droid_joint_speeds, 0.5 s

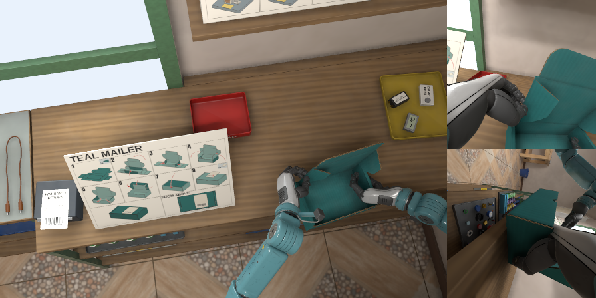R joints 52 40 -59 98 59 -24 -70, 608 -91 828, 83 14 -54, -11 99 8, 4, tips 16 38 123, 19 56 124, 5 57 123. L joints 45 25 -29 115 24 -72 83, 602 95 950, 31 -70 -64, -92 -39 -1, 0, tips 15 -46 119, 20 -59 123, 4 -60 122. Torso joints 229. Base. Camera 321 363 2196, 30 -4 -95, -16 -99 0

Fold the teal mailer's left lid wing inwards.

[0.00, 0.00, 0.00, 0.00, 0.00, 0.00, 0.00, 1.00, 0.000, 0.000, 0.000, 0.000, 0.000, 0.000, 0.000, 0.000, 0.000, 0.03, -0.01, -0.01, -0.06, 0.04, 0.03, -0.05, 1.00, -0.001, -0.012, -0.004, 0.000, 0.013, -0.004, 0.001, 0.010, 0.000, 0.000, 0.000, 0.000, 0.000]
